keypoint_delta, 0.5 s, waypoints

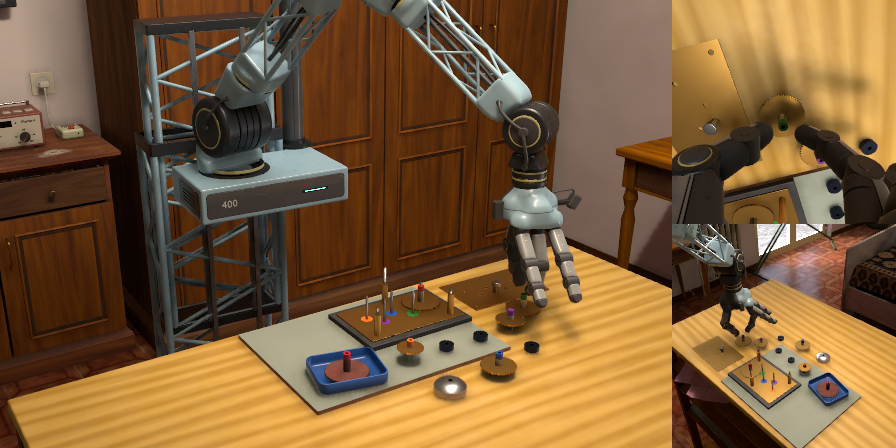R 335 632 1388, 2 100 -6, 23 -6 -97, 22, tips 0 -23 176, 30 125 157, 0 22 178, -30 122 160. Camera 699, 0 35 94, 100 1 0

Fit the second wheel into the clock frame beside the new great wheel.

R499525499500499505497499496t500499500i500500500m500500500r500504496
